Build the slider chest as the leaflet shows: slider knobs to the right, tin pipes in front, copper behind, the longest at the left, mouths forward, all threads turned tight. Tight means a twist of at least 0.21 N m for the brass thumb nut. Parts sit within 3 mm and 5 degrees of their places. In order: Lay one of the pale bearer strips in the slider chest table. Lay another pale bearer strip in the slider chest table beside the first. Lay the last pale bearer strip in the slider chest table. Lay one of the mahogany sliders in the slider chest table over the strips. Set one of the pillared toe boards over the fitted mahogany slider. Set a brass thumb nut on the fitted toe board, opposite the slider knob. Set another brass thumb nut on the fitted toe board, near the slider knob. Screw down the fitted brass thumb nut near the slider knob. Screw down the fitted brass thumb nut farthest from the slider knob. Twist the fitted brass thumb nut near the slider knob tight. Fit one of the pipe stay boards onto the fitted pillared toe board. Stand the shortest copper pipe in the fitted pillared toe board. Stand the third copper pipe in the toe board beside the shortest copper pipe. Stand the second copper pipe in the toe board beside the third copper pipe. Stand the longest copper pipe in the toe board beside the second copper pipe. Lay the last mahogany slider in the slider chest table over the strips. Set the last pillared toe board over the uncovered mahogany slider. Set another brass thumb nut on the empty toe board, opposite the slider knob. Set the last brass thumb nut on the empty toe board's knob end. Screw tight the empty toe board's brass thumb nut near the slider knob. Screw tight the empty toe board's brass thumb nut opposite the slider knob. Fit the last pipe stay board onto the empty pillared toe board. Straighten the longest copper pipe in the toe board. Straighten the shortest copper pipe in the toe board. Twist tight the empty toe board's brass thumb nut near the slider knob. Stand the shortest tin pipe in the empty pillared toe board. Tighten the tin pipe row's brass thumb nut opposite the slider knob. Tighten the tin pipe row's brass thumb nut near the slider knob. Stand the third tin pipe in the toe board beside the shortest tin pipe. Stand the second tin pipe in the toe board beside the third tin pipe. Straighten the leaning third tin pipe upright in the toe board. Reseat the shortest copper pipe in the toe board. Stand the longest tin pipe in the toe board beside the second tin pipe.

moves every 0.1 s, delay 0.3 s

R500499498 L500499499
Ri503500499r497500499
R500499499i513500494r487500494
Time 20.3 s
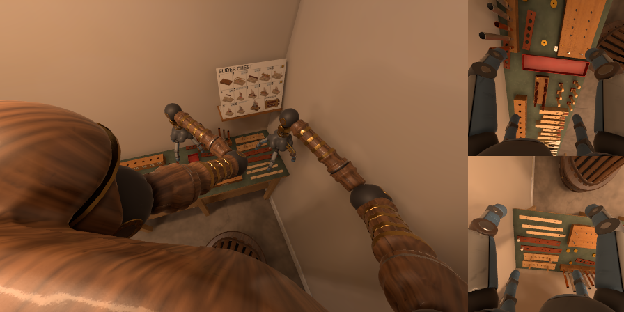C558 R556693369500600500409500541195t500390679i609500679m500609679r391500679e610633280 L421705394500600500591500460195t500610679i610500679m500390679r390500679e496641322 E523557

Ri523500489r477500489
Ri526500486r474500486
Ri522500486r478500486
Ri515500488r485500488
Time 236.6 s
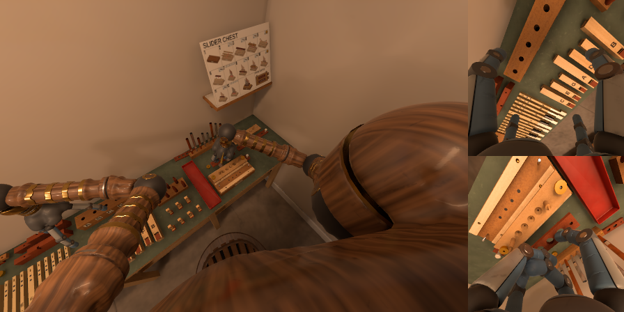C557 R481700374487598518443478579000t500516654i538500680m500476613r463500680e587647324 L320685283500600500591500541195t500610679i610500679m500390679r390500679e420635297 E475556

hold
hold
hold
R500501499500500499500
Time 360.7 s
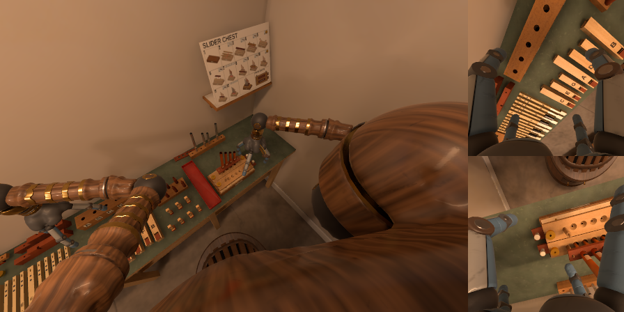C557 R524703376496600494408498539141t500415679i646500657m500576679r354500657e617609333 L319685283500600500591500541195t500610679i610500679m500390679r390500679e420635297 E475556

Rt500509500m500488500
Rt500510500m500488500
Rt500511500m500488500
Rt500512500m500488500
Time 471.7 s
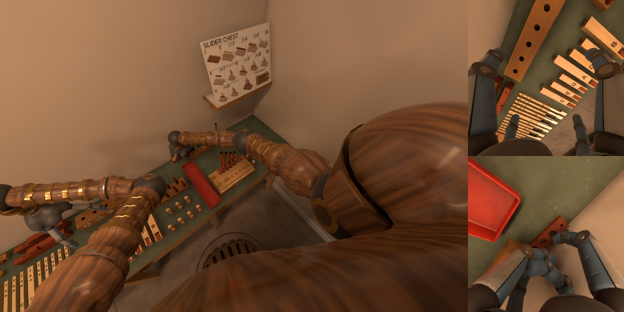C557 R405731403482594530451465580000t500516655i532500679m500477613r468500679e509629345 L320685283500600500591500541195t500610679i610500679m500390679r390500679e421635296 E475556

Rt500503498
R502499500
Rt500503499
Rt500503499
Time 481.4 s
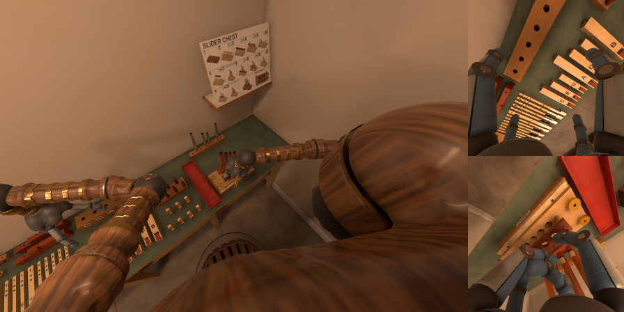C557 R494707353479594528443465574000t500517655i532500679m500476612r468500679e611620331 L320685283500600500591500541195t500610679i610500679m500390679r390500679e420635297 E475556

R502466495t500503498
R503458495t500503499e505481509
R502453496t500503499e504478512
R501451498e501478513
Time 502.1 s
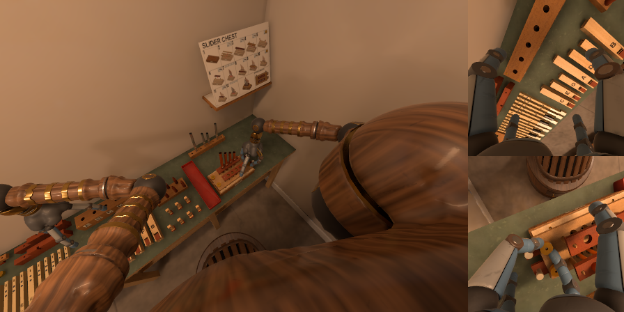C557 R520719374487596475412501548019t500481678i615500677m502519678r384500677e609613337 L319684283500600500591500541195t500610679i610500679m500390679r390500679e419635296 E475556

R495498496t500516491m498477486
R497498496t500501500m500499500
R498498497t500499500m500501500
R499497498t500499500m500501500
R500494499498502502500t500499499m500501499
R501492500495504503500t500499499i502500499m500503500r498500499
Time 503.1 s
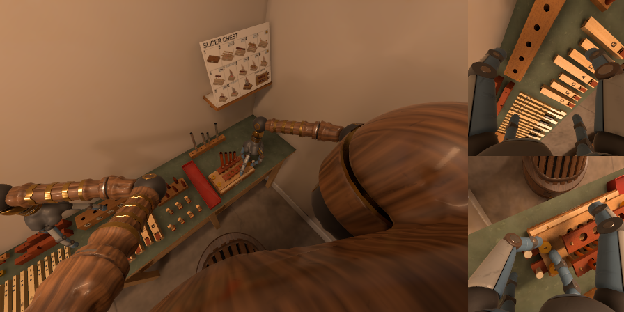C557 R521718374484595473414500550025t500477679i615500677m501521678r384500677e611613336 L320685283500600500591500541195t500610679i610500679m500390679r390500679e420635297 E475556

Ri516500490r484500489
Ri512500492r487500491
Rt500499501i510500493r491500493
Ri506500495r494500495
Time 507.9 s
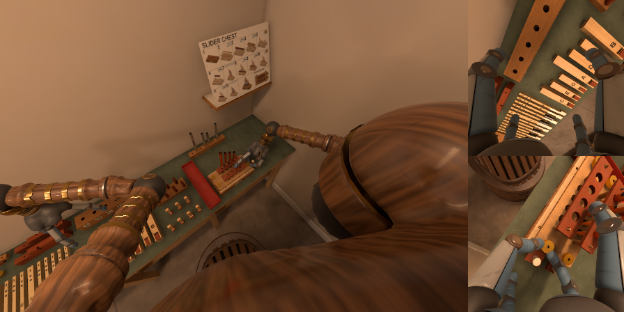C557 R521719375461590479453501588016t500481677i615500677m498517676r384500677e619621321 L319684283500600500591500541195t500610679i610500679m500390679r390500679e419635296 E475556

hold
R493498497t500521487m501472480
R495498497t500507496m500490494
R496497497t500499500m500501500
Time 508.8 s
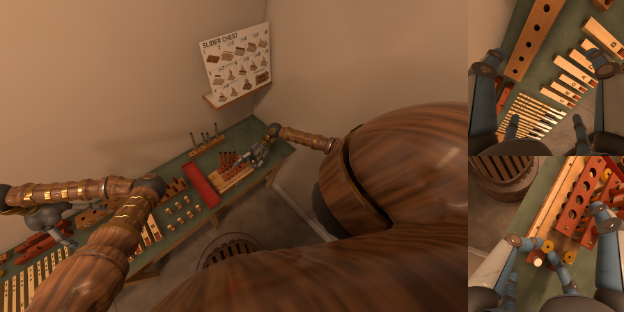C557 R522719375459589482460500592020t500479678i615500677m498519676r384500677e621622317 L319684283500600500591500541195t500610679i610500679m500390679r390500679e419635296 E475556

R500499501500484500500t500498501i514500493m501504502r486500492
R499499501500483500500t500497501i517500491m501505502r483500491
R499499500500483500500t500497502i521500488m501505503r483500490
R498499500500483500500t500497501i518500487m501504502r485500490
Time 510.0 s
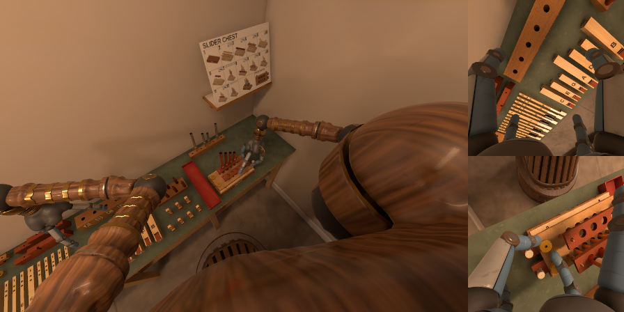C557 R521718375481593467413499549033t500473679i646500657m500526679r355500658e610613336 L319685283500600500591500541195t500610679i610500679m500390679r390500679e420635296 E475556

R500505499
hold
hold
hold
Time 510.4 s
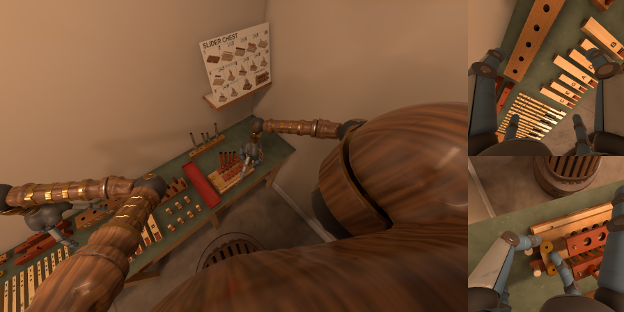C557 R521719375490597478408500539033t500473679i646500657m500526679r354500657e610610339 L320685283500600500591500541195t500610679i610500679m500390679r390500679e420635297 E475556

Rt500504500m500495500
hold
Rt500504500m500495500
Rt500504500m500495500
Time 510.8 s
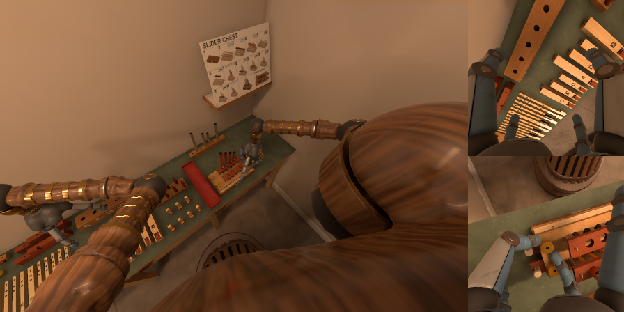C557 R521719375490597478408500539033t500473679i646500657m500526679r354500657e610611339 L319685283500600500591500541195t500610679i610500679m500390679r390500679e420635296 E475556

Rt500504500m500495500
Rt500501500m500498499
Rt500512493i496500503m500482489r502500502
Rt500523485i493500506m500466476r505500504
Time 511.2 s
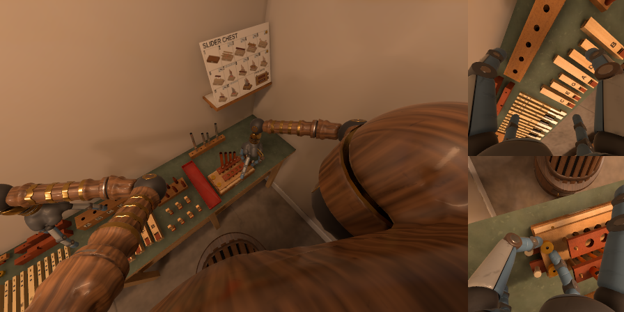C557 R521719375490597478408500539024t500477679i646500657m500521679r354500657e610611339 L320685283500600500591500541195t500610679i610500679m500390679r390500679e420635296 E475556

Rt500530478i492500506m500457465r508500506
Rt500524484i492500506m500464474r508500506
Rt500518489i492500506m500471481r508500506
Rt500513493i492500505m500478487r508500505
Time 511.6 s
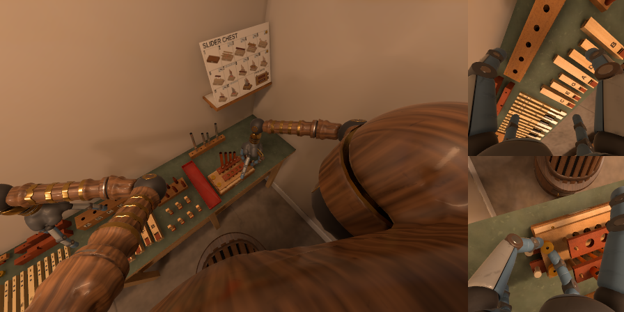C557 R521719375490597478408500539020t500480678i643500660m500519678r356500659e610611339 L320685283500600500591500541195t500610679i610500679m500390679r390500679e420635296 E475556

Rt500512493i492500505m500480488r508500505
Ri492500505r508500505
Ri492500505r506500504
Rt500507497i498500501m500490495r501500501
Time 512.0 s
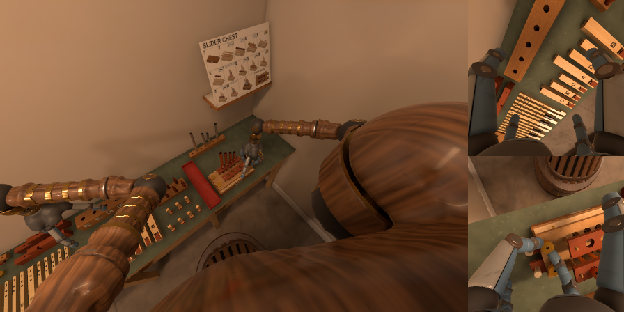C557 R521720375490597478408500539020t500480678i632500668m500519678r367500667e610611339 L319685283500600500591500541195t500610679i610500679m500390679r390500679e420635296 E475556

Rt500501500i504500497m500500501r496500497
Rt500499500m500501500
Rt500499499m500501499
Rt500498499m500502499
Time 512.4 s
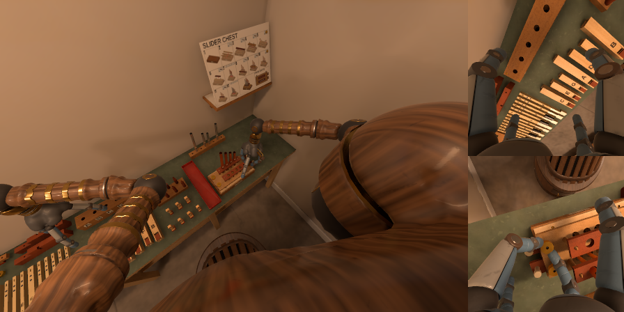C557 R521719375490597478408500539021t500479678i625500672m500520678r373500670e610611339 L319685283500600500591500541195t500610679i610500679m500390679r390500679e420635296 E475556

Rt500498499m500502499
Rt500497500m500503500
Ri504500498m500503500r497500498
Ri508500495m500503501r491500495
R499498498t500499501i512500492r490500494
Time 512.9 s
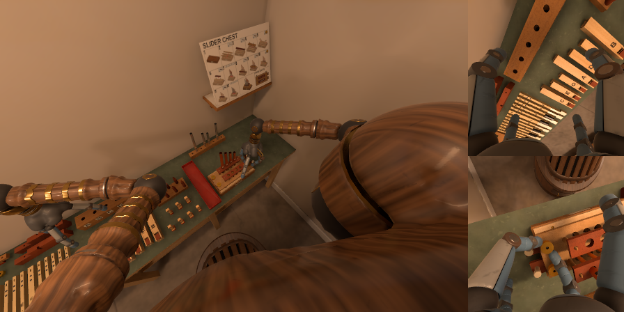C557 R521719375490597478408500539026t500476678i630500669m500522678r369500667e610611339 L320685283500600500591500541195t500610679i610500679m500390679r390500679e420635296 E475556

R499496498498501501500i510500493r494500496
R500494499494504503500i508500494m500501500r494500495
R501495500490507505500
R501497500487509506500i502500498
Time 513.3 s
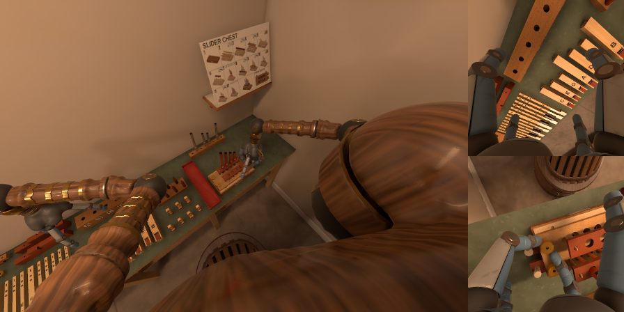C557 R521719375490597478408500539032t500474678i637500664m500525679r361500663e610611339 L320685283500600500591500541195t500610679i610500679m500390679r390500679e420635296 E475556

R501499499489511506500r498500498
R500500499494515504500e504509491
R501502498497515501500i503500497
R501505498499512500500
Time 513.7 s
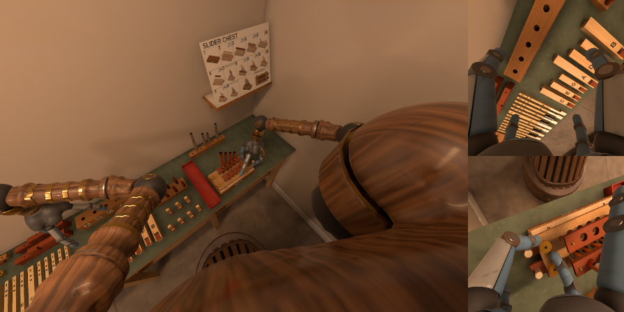C557 R521717374481592466412500548033t500473679i645500658m500526679r355500658e610614337 L320685283500600500591500541195t500610679i610500679m500390679r390500679e420635296 E475556

R500505498500508500500
hold
hold
hold
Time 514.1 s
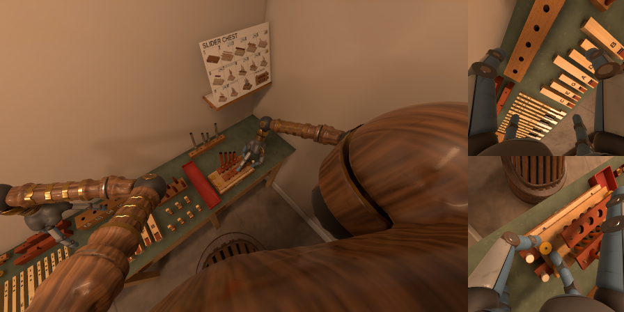C557 R521719374471589465424501565033t500473679i643500660m500526679r355500657e612617332 L319685283500600500591500541195t500610679i610500679m500390679r390500679e420635296 E475556

Rt500505500i502500498m500496500
hold
Rt500505500m500495500
Rt500505500i503500497m500495500
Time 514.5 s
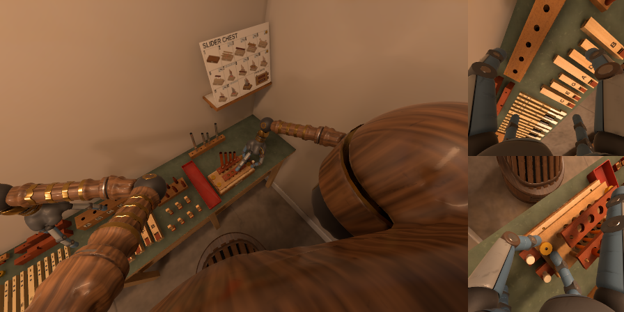C557 R521719374470589466426501567033t500473679i644500660m500526679r354500657e613618331 L319685283500600500591500541195t500610679i610500679m500390679r390500679e420635296 E475556

Rt500501500m500495500
Rt500506497i503500497m500492496r501500501
Rt500518489i500500499m500475484r503500503
Rt500528481i496500503m500462472r506500505
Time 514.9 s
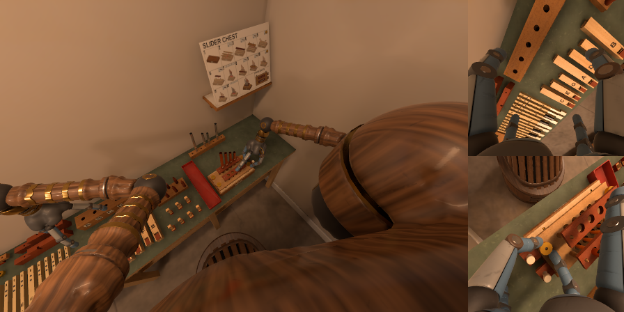C557 R521719374470589466426501567023t500479680i642500661m500522679r354500657e613618331 L319685283500600500591500541195t500610679i610500679m500390679r390500679e420635297 E475556

Rt500522486i492500506m500470479r508500506
Rt500515491i492500506m499478487r508500506
Rt500513493m499481489r508500506
Ri499500501r508500505
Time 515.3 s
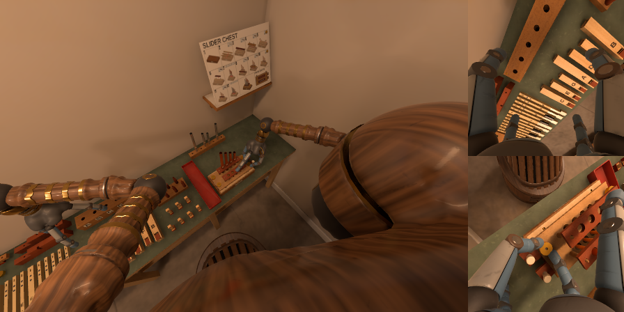C557 R521720374470589466426501567019t500481678i636500666m501520678r358500661e613618331 L319685283500600500591500541195t500610679i610500679m500390679r390500679e420635296 E475556

Rr508500505
R498499498500503500500r508500505
R495499498500507500500r507500504
R494499497500508501500t500517490m499476485r507500504
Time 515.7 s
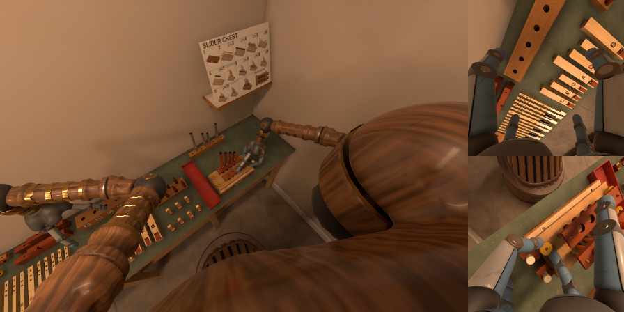C557 R521720374470589466425500567020t500480678i629500671m500520678r367500667e613618331 L319685283500600500591500541195t500610679i610500679m500390679r390500679e420635296 E475556

Rt500521488m499472482r507500504
R494499498t500524485m498468478
R494499498t500526483m498464474r505500503
Rt500529480m498461470r505500503
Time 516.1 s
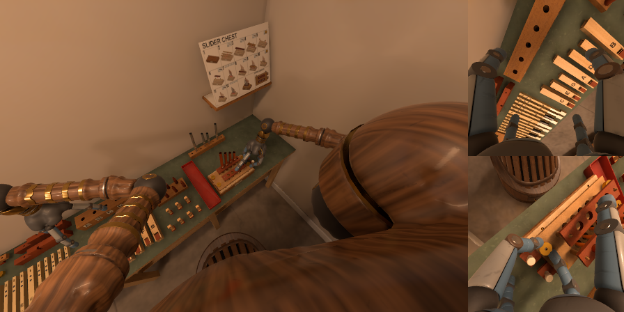C557 R520720374467589468431501572020t500480678i629500671m501520678r376500672e614619329 L319685283500600500591500541195t500610679i610500679m500390679r390500679e419635296 E475556

R494499498501502500500t500531479m498460468
R493499497501504501500t500530479
R493499497500505501500
R492499497500503501500
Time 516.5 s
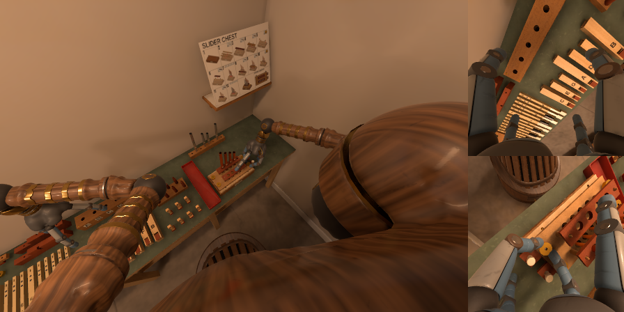C557 R520720374468589468431501572019t500480678i629500671m501519678r383500676e614619329 L319685283500600500591500541195t500610679i610500679m500390679r390500679e419635296 E475556

hold
hold
R492499497500505502500
R492498497500509502500
R492498497
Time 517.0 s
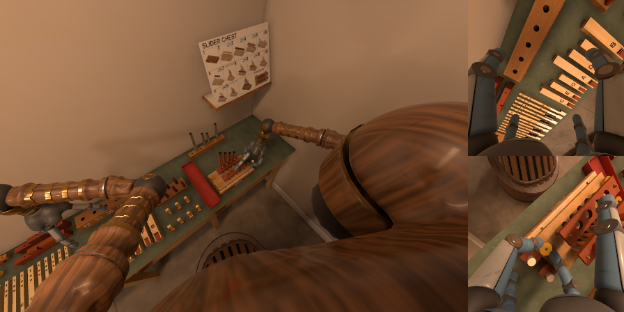C557 R520720374467590470433501575019t500480678i629500671m502519678r384500677e614619329 L319685283500600500591500541195t500610679i610500679m500390679r390500679e419635296 E475556

hold
hold
R493498498
R495498499
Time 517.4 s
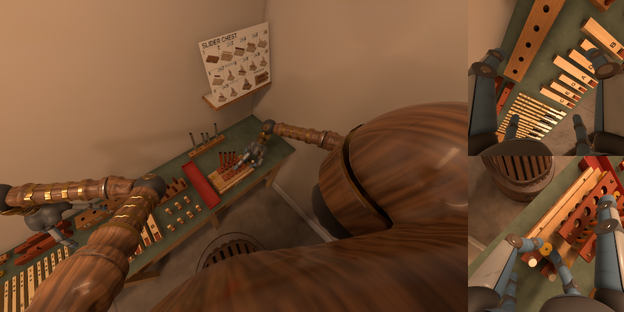C557 R520720374465589472438501579019t500480678i629500671m503519678r384500677e615620326 L319685283500600500591500541195t500610679i610500679m500390679r390500679e419635296 E475556

R497498499501501501500
R498498499
R498498499
R498498499500501501500e499499502
hold
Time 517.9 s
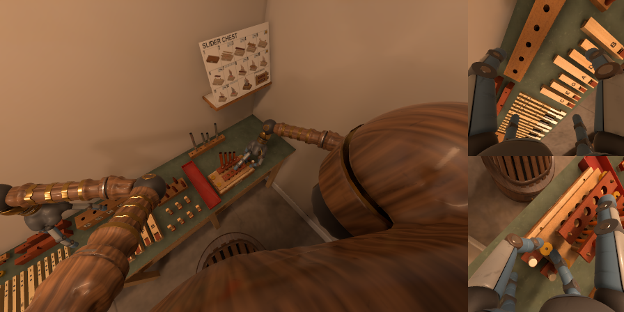C557 R521720374465589472438501578019t500480678i629500671m503519678r384500677e616620326 L319685283500600500591500541195t500610679i610500679m500390679r390500679e419635296 E475556

hold
Rt500523486m497467477
Rt500508496m499488494
Rt500499500m499500500
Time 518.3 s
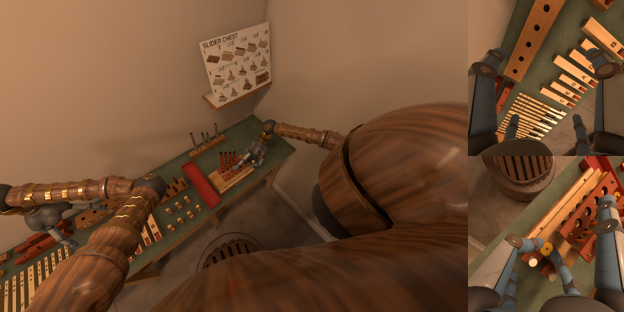C557 R521720374465589471438501578019t500481677i629500671m503519678r384500677e616619327 L319685283500600500591500541195t500610679i610500679m500390679r390500679e420635296 E475556

Rt500499500m500501500
Rt500498499m500501499
R499499498t500498499m500501499
Rt500498499m500502499
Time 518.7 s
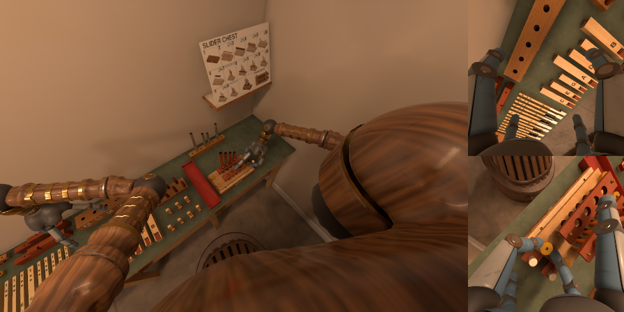C557 R521720374465589472438501579023t500479678i629500671m504521679r384500677e616619326 L319685283500600500591500541195t500610679i610500679m500390679r390500679e420635296 E475556

hold
hold
Rt500499501i508500494m498503501r485500492
Rt500499501i512500491r483500491
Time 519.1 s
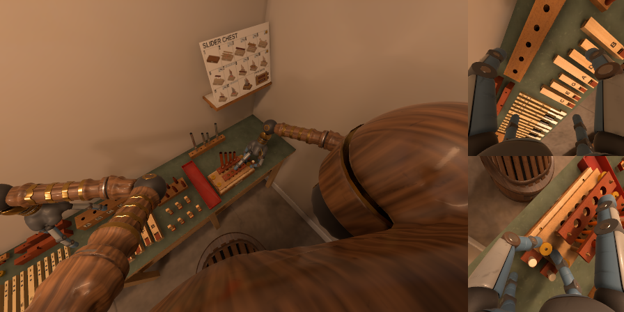C557 R521719374464589472438500579027t500476677i629500671m504523678r384500677e617619326 L319685283500600500591500541195t500610679i610500679m500390679r390500679e420635296 E475556

Rt500498501i512500491m497503501r479500487
Rt500499501i509500493r484500489
R499498499i505500495r489500491
R500493499i503500497r494500495
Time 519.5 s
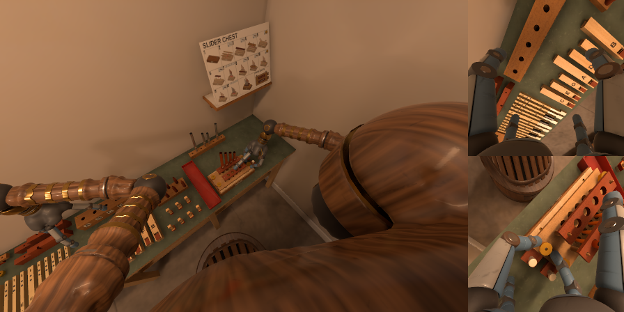C557 R521719374464589472439500579031t500475678i638500665m502525678r371500670e617619326 L319685283500600500591500541195t500610679i610500679m500390679r390500679e420635296 E475556

R500487499r498500498
R501479500i502500498r495500496
R502475501r495500496
R502483500i502500499r495500496
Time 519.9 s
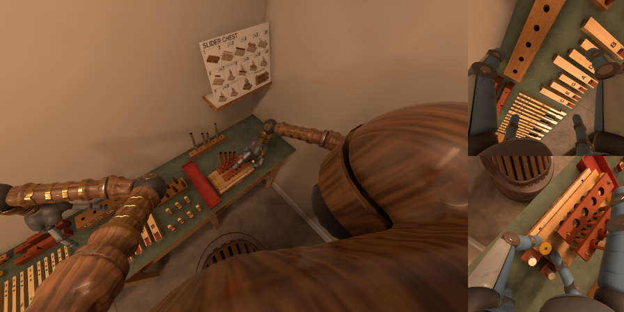C557 R521718374464589472438500579033t500474679i644500659m500527679r360500663e617619326 L319685283500600500591500541195t500610679i610500679m500390679r390500679e420635296 E475556

R500494499r496500497
hold
hold
Rt500499500
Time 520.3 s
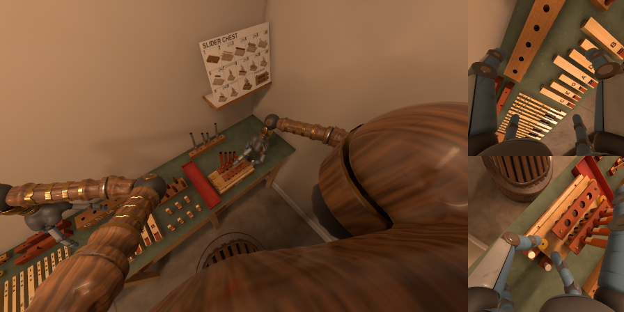C557 R522710375464589472438500579033t500474679i646500657m500527679r356500659e620615326 L319685283500600500591500541195t500610679i610500679m500390679r390500679e420635297 E475556

Rt500488504i495500504m500512504r504500503
Rt500461508i484500512m500539508r516500512
Rt500441506i472500518m500566505r528500518
Rt500438498i470500517m500570496r530500517
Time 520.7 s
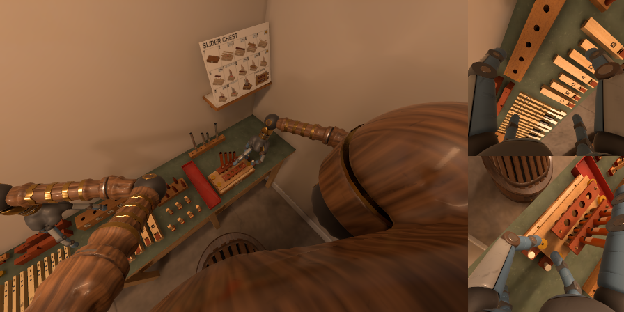C557 R522710375464589472438500579034t500473679i646500658m500527679r355500658e619615326 L319685283500600500591500541195t500610679i610500679m500390679r390500679e420635296 E475556

Rt500453492i478500511m500549492r522500511
Rt500473493
Rt500488496
hold
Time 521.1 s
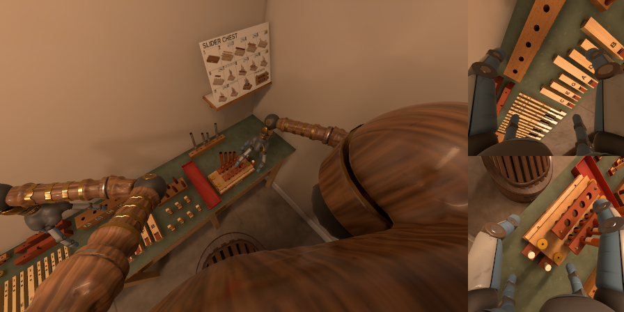C557 R522710375464589472438500579166t500408685i617500676m500594684r383500676e619616326 L319685283500600500591500541195t500610679i610500679m500390679r390500679e420635296 E475556

Ri499500500
R499496500501499500500t500507500i496500500m500498500r504500500
R495482505504496500500t500513500i491500500m500492500r509500500e499488510
R491468510507493500500t500512500i488500500m500489500r512500500e499480515
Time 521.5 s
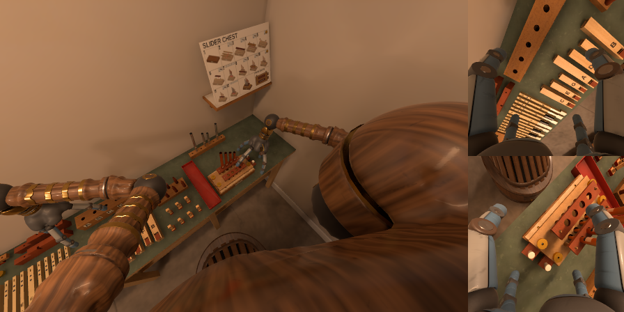C557 R522710375464589472438500579195t500390679i611500679m500609679r390500679e619616326 L319685283500600500591500541195t500610679i610500679m500390679r390500679e420635296 E475556

R488461513507492500500t500508500i489500500m500489500r511500500e497478517
R486462514507492500500t500505500i489500500m500490500r511500500e494480518
R485464516507493500500t500505500i489500500m500490500r511500500e492481519
R483466517507493500500t500505500i489500500m500490500r511500500e489482520
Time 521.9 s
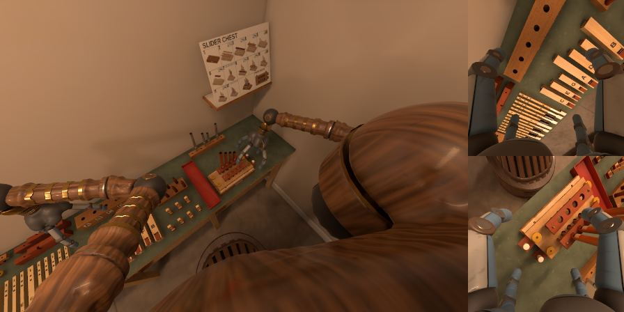C557 R520703378466591475434496575180t500401679i601500679m500601679r398500679e620611329 L319685283500600500591500541195t500610679i610500679m500390679r390500679e420635296 E475556

R478470518508493499500t500506500i489500500m500490500r511500500e484482523
R474476518508493498500t500507500i489500500m500490500r511500500
R469484518509493498500t500508500i489500500m500489500r511500500
R465492517509493498500t500508500i489500500m500489500r511500500
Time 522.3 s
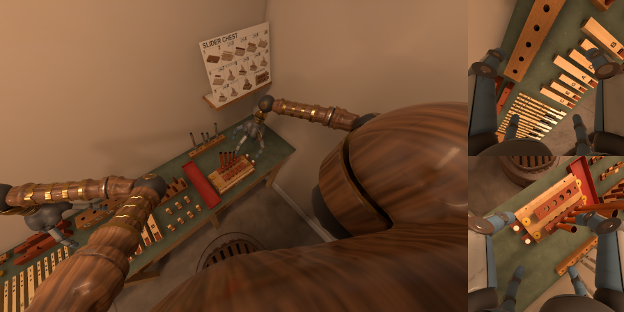C557 R513686386469593482425488565159t500409679i586500679m500587679r413500679e618602337 L319685283500600500591500541195t500610679i610500679m500390679r390500679e420635296 E475556

R462499514510493497500t500508500i489500500m500489500r511500500
R461505511510493496500t500508500i488500500m500489500r512500500e463495525
R460508507510493496500t500509500i488500500m500488500r512500500e462496523
R459509505510493497500t500509500i488500500m500488500r512500500e462499520
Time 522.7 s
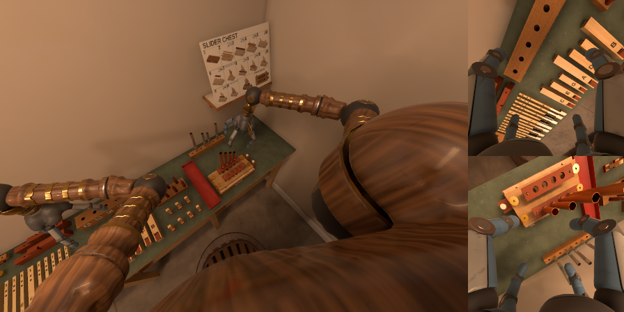C557 R499681395474596491418483555136t500419679i573500679m500575679r426500679e608596347 L319685283500600500591500541195t500610679i610500679m500390679r390500679e420635296 E475556

R459509503510493497500t500510500i488500500m500488500r512500500e460501518
R459509503510493496500t500512500i487500500m500487500r513500500e458501517
R459508505510493496500t500512500i487500500m500487500r513500500e456500516
R460505508510492495500t500512500i487500500m500487500r513500500e454497515
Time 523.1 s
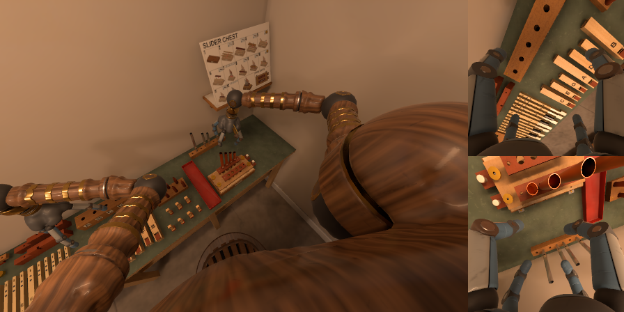C557 R482685400480598502411481542112t500430679i560500679m500561679r440500679e592595357 L320685283500600500591500541195t500610679i610500679m500390679r390500679e420635296 E475556

R464502515510492495500t500513500i487500500m500487500r513500500e452494514
R467500521510492495500t500513499i487500499m500486499r513500499
R472499527509492494500t500513499i487500499m500486499r513500499
R478500530509492494500t500513500i487500500m500487500r513500500
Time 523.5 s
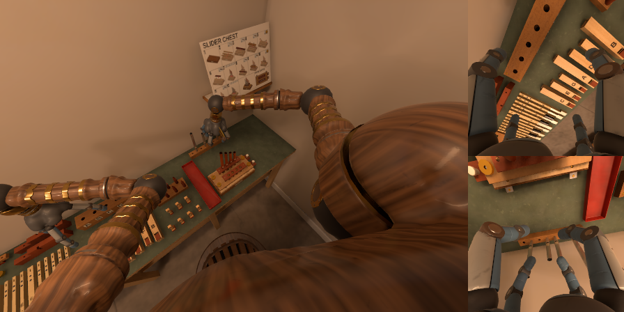C557 R464688404487598514406483529082t500444679i545500679m500546680r455500679e574594364 L320685283500600500591500541195t500610679i610500679m500390679r390500679e420635296 E475556

R485505528507493495500t500511500i488500500m500488500r512500500e467498503
R492513524506495496500t500511500i495500500m500495500r505500500e473502501
R497521515504497498500t500512500i495500500m500494500r505500500e481511498
R500526506t500512500i497500500m500496500r503500500e487516496
